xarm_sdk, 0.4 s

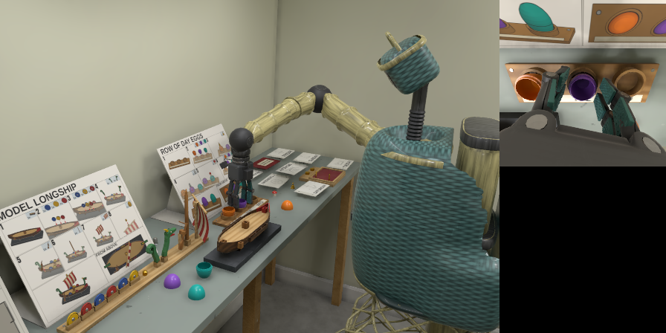R 628 -73 49, 0 0 -100, -37 -93 0, 56. Base. Camera -34 1442 756, 36 -87 -33, -92 -39 2
arm.set_servo_cartesian([628.1, -73.0, 49.1, 179.8, 0.0, -21.7])
arm.set_gripper_position(422)
base.move(0.0, 0.0, 0.0)

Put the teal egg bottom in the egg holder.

arm.set_servo_cartesian([627.7, -72.5, 65.2, 179.9, -0.1, -21.7])
arm.set_gripper_position(513)
base.move(0.1, 0.0, 0.0)
